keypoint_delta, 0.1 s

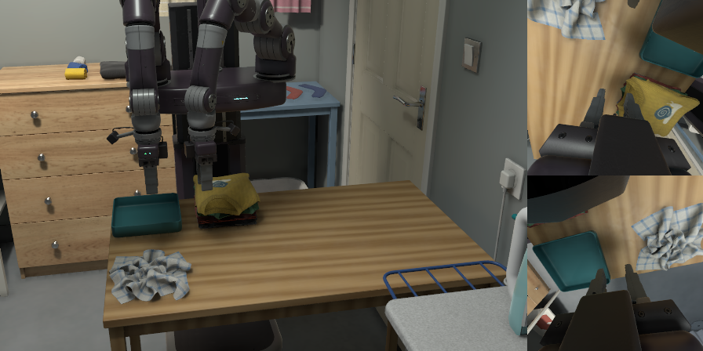R -292 625 1449, 0 100 2, 14 2 -99, 36. L -158 626 1469, 0 100 1, -30 -1 95, 36. Base. Camera 792, 0 38 92, 100 1 0

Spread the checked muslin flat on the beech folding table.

R480517476498500498497500498 L479518474498500499501500500 B500500500
